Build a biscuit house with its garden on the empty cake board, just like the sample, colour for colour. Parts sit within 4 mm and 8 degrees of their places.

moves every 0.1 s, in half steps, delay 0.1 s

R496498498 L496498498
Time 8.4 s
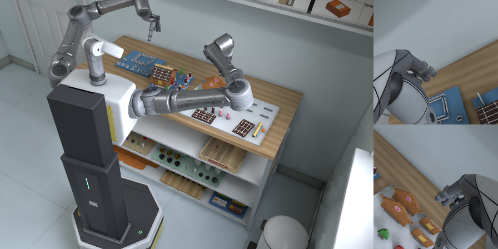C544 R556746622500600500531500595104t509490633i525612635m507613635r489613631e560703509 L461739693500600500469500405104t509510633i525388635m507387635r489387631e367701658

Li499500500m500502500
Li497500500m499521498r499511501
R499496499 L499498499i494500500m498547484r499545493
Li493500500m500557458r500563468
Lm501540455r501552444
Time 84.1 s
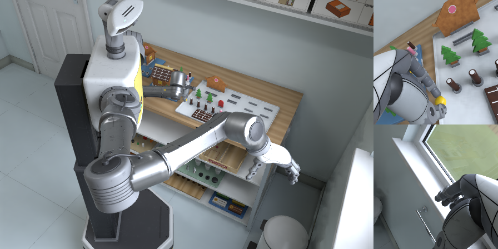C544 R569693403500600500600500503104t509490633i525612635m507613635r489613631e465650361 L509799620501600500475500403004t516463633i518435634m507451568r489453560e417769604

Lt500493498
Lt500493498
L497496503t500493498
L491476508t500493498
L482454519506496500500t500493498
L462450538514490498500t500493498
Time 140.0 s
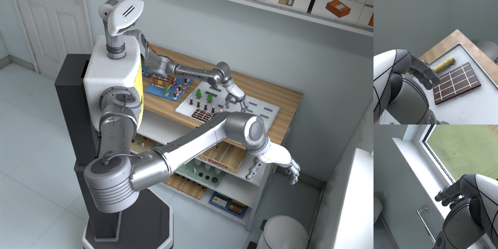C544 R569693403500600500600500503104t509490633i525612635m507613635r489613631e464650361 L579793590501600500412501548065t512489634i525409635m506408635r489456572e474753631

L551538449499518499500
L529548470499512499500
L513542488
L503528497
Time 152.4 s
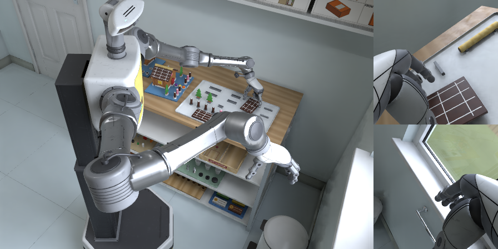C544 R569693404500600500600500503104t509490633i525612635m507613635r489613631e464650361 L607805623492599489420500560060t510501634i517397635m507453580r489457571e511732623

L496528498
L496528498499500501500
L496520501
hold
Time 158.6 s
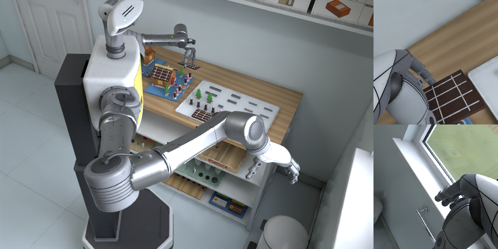C544 R569693404500600500600500503104t509490633i525612635m507613635r489613631e465650361 L515784686497594467453470417049t511495634i516408636m507451567r488454560e419728652

L496498501t501486500
L481496512499492501500t501486500
L464492523497482503500t501486500
L447490534496472501500t501486500
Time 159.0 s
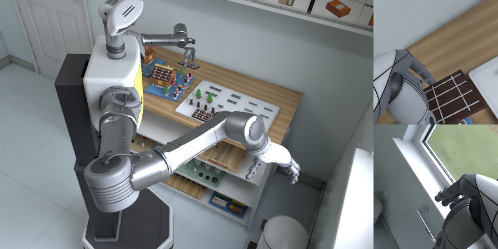C544 R569693404500600500600500503104t509490633i525612635m507613635r489613631e465650361 L513784687498594466455469416049t511495634i516408636m507451567r488454560e418728652

L435488542494466503500t501486500
L429488544494466503500t501486500
L431490543494466503500t501486500
L429490544494466503500t501486500
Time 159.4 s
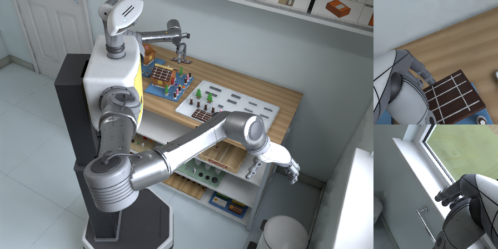C544 R569693404500600500600500503104t509490633i525612635m507613635r489613631e465650361 L501782695505593463476465410049t511495634i516408636m507451567r488454560e412727650

L431490546493466501500t501486500
L432490544494466500500t501486500
L431490543496464501500t501486500
L429490544496464501500t501486500
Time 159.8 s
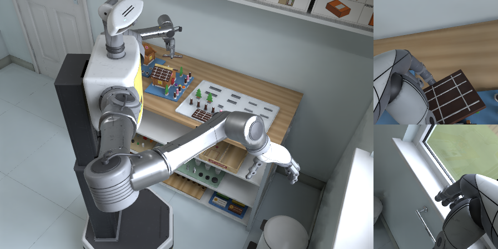C544 R569693404500600500600500503104t509490633i525612635m507613635r489613631e465650361 L487780705515591461500460408049t511495634i516408636m507451567r488454560e406726648

L431488543494466500500t501486500
L431488543494466500500t501486500e484486498
L431490543494466500500t501486500
L431490543496466498500t501486500
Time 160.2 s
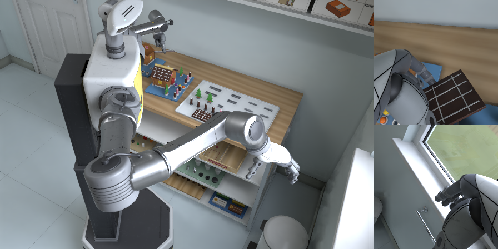C544 R569693404500600500600500503104t509490633i525612635m507613635r489613631e465650361 L472778715525589462524456413049t511495634i516408636m507451567r488454560e403724647

L429490542494464497500t501486500
L429488542494464497500t501486500
L431488543496466498500t501486500
L432490542496466498500t501486500
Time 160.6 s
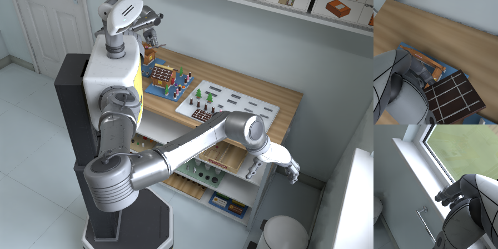C544 R569693404500600500600500503104t509490633i525612635m507613635r489613631e465650361 L457776725537586466545451425049t511495634i516408636m507451567r488454560e401722647

L432490542497466497500t501486500
L429494542497466497500t501486500
L431500540497464497500t501486500
L431508540497464497500t501486500
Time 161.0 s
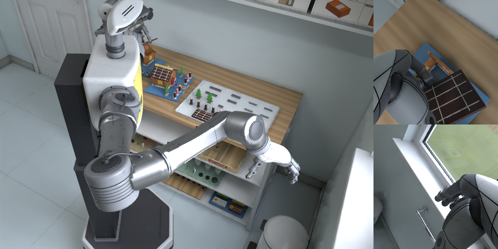C544 R569693404500600500600500503104t509490633i525612635m507613635r489613631e465650361 L443775735547584474561447441049t511495634i516408636m507451567r488454560e402720648

L435518539497466497500t501486500i501513499
L448536529499474496500t501486500
L465546522501482499500t501486500
L480540511501490501500t501486500
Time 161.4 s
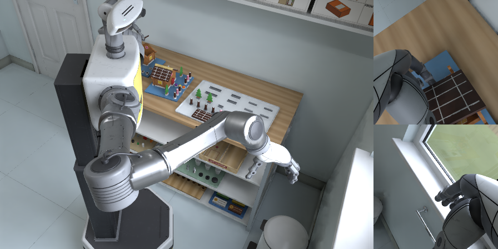C544 R569693404500600500600500503104t509490633i525612635m507613635r489613631e465650361 L430779743556581484571443458049t511495634i517408635m507451567r488454560e407719651

L491526503t501486500
L497512500t501486500
Lt501486500
Lt501486500
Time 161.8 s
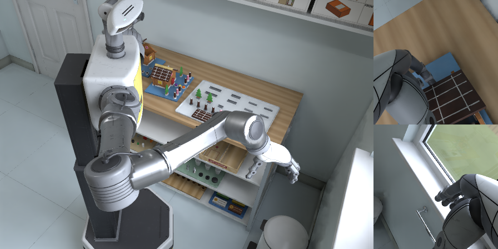C544 R569693404500600500600500503104t509490633i525612635m507613635r489613631e465650361 L427786745556581486573443461049t511495634i517408635m507451567r488454560e411720652

Lt501486500
hold
hold
L499498496
hold
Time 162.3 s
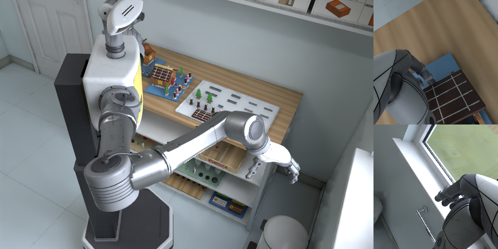C544 R569693404500600500600500503104t509490633i525612635m507613635r489613631e465650361 L427786745556582486573444461049t511495634i517408635m507451567r488454560e411720652

hold
hold
L501506499499498499500
L503516497
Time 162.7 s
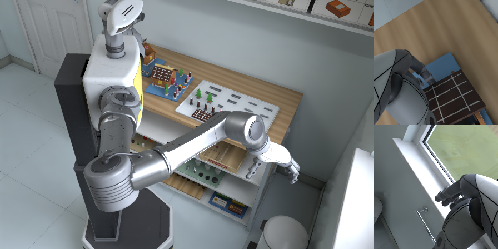C544 R569693404500600500600500503104t509490633i525612635m507613635r489613631e465650361 L427786745556582486573444461049t511495634i517408635m507451567r488454560e410721652

L501518499
L499514499
L496508498
L496506498
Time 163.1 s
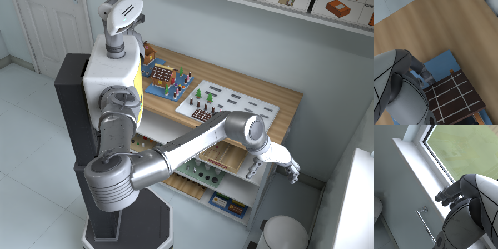C544 R569693404500600500600500503104t509490633i525612635m507613635r489613631e465650361 L428790745557581486573443462049t511495634i517408635m507451567r488454560e413722653

hold
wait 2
L497498497t501493501i500506500
Lt500499500i500501500
Lt500501500i500499500
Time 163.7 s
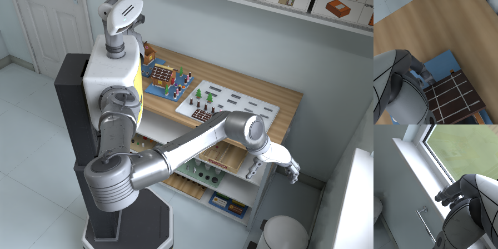C544 R569693404500600500600500503104t509490633i525612635m507613635r489613631e465650361 L428791745556581486573443462049t511495634i517408635m507451567r488454560e413722653

hold
L499498499t500501500i500499500
Lt500501500
Lt499503500i500497500
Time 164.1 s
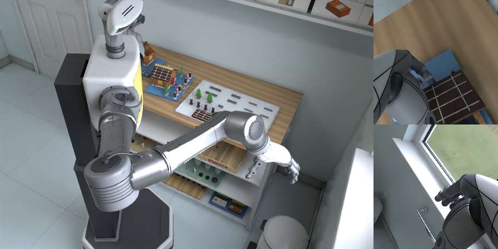C544 R569693404500600500600500503104t509490633i525612635m507613635r489613631e465650361 L428791745556581486573443462052t511497634i517406635m507451567r488454560e413722653

hold
Lt500501500
Lt500499500
L493490501t500498500i500498500m500501505r500502505
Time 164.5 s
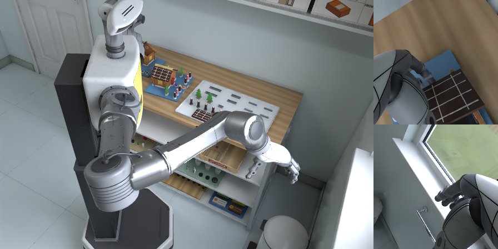C544 R569693404500600500600500503104t509490633i525612635m507613635r489613631e465650361 L428791745556581486573443462056t510500634i517403635m507451567r488454560e413722653

L484476507t500498500m500502508r500501506
L481462506m500501509r501501506
L487454504m500500506r501501506
L493462501m500500504
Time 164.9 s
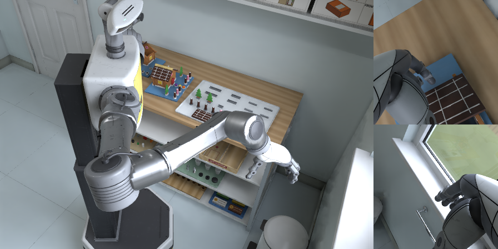C544 R569693404500600500600500503104t509490633i525612635m507613635r489613631e465650361 L425787746557581486573443462054t511498634i517402635m507453575r489455566e413719654

L496480498m500500503r500501503
Lr500500502
hold
hold
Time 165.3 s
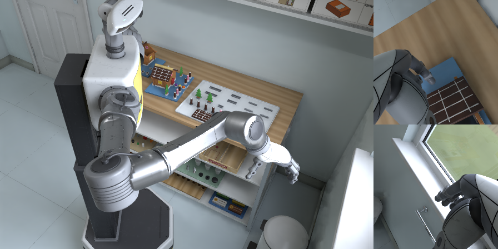C544 R569693404500600500600500503104t509490633i525612635m507613635r489613631e465650361 L425782746556581486573443462054t511497634i517402635m507453580r489457571e411717654

L499484499
L499472499
L497472497e483486499
L497480497
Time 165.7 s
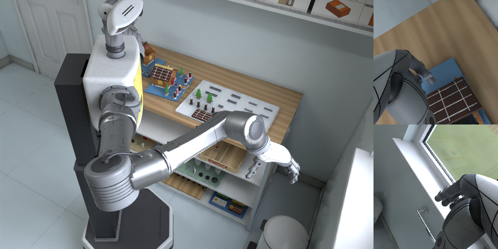C544 R569692404500600500600500503104t509490633i525612635m507613635r489613631e465650361 L425779746556581486573443462054t511497634i517402635m507453580r489456571e410717654

L496488498
hold
L499498499
hold
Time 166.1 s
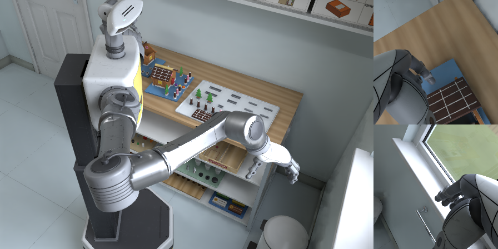C544 R569693404500600500600500503104t509490633i525612635m507613635r489613631e465650361 L424777746557581486573443462054t511497634i517402635m507453580r489456571e408715654

Lt500499500i500499500
Lt502488502i501490498m499500506r500501501
Lt506462502i504473492m498489534r499500519
Lt512434492i508462484m497442554r497475550
Lt516417469i510460476m498395529r493420550
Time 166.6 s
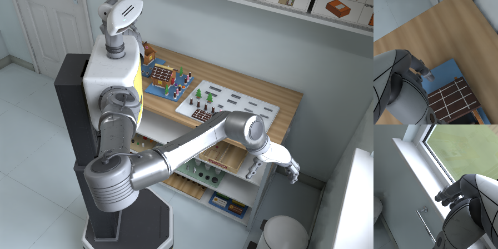C544 R569693404500600500600500503104t509490633i525612635m507613635r489613631e465650361 L425777746557581486573443462046t513483636i518389633m506453593r489458577e408715654

Lt513437467i508474480m500398491r493392512
Lt507468477i504486488r495418482
Li502495495m501488491r499475487
Lt501497497i501502503m500510508r500499498
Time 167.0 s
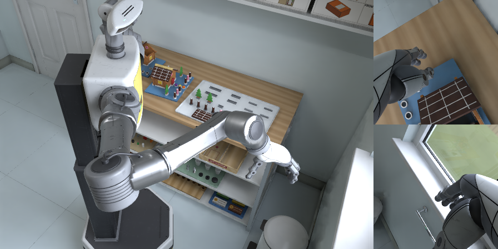C544 R569693404500600500600500503104t509490633i525612635m507613635r489613631e465650361 L425777746556581486573443462040t529401606i528348608m504339615r481353615e408715654

Lt500503500i502510510m500558524r501525514
Lt499510499i502523518m501604496r505579510
Lt498513499i502527518m501598450r507603468
Lt498513499i501517511m500554438r506573440
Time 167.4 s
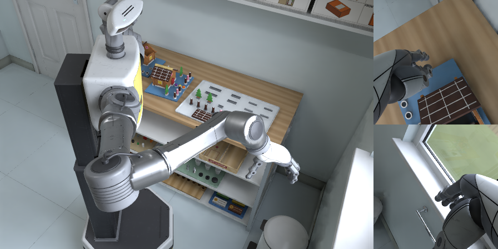C544 R569693404500600500600500503104t509490633i525612635m507613635r489613631e465650361 L425777746557581486573443462004t529402604i530359618m506404636r483387629e408715654

Lt499507499i500510505r503525448
Lt500503499i500506503m500500490r501502479
Lt500502500m500500496r500500493
L503494497r500499495
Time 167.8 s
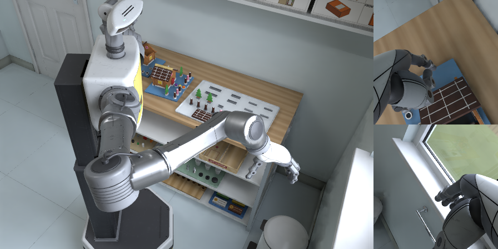C544 R569693404500600500600500503104t509490633i525612635m507613635r489613631e465650361 L425777746556581486573443462000t528413601i531379630m506458576r490460569e408715654

L522480488501506501500i500501500m500500497
L543466479503514503500
L569460468503520506500
L588460462501524507500m501500497
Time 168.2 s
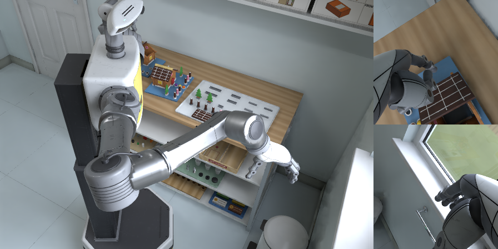C544 R569692404500600500600500503104t509490633i525612635m507613635r489613631e465650361 L430773744555582485572445458000t527414601i531381631m505457574r490459564e405716652

L596476456501528507500
L602492454503532506500
L601502452503532506500
L598506449503530506500m500500497e514508503
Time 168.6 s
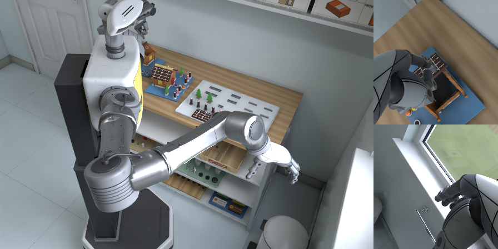C544 R569693404500600500600500503104t509490633i525612635m507613635r489613631e465650361 L450768735545586477565450443000t527414601i531381631m506457573r490459564e405718651

L598508447505530506500
L597510445505532506500
L595512441504534504500
L593510438505534506500m500500497
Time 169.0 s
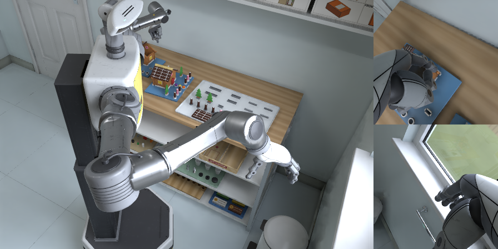C544 R569693404500600500600500503104t509490633i525612635m507613635r489613631e465650361 L471771724534590471553456427000t527414601i531381631m506456572r490459564e408720652

L588510434505532506500
L586510431507532504500
L580512425508534503500e521504505
L576512420508534503500
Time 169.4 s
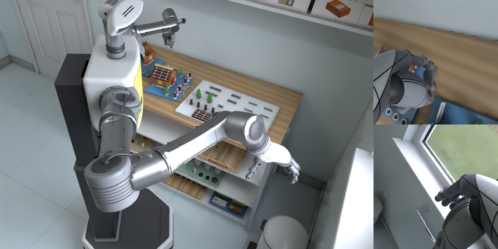C544 R569693404500600500600500503104t509490633i525612635m507613635r489613631e465650361 L490774710522593469535463414000t527414601i531381631m505456570r490459564e414723653

L571512415508536503500
L567512410508536503500
L557512406508534503500
L551512403508534500500
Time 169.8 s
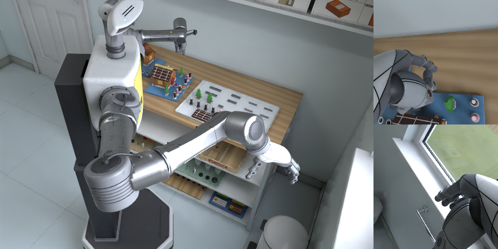C544 R569693404500600500600500503104t509490633i525612635m507613635r489613631e465650361 L506777692510595472512471405000t527414601i531381631m505456570r490459564e418724653

L543514400508536500500e513510499
L537512397508536500500e517508501
L530512395508534500500e517512498
L525512392507532499500e517516495
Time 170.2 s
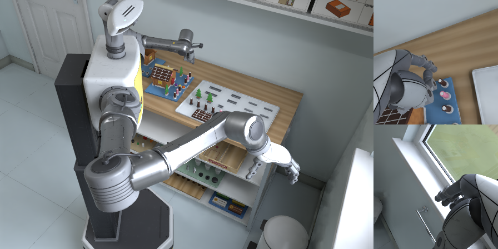C544 R569693404500600500600500503104t509490633i525612635m507613635r489613631e465650361 L516780670502598478487478403000t527414601i531381631m505456570r490459564e422727653

L521514390507532499500e516520493
L515514390507532499500e519524491
L509512390509532497500e519526491
L506512390507532496500e522528488
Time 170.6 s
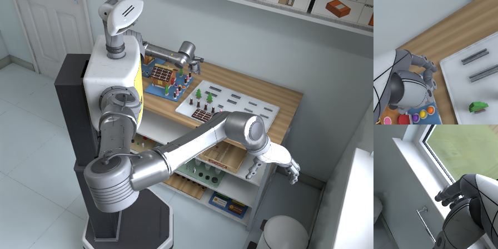C544 R569693404500600500600500503104t509490633i525612635m507613635r489613631e465650361 L521783647497599485464485408000t527414602i531381631m505456570r490459564e426731652

L502514391506530497500e523534484
L499518391506530497500e525538480
L498526392506530497500e525542474
L495534395506528497500e522548468
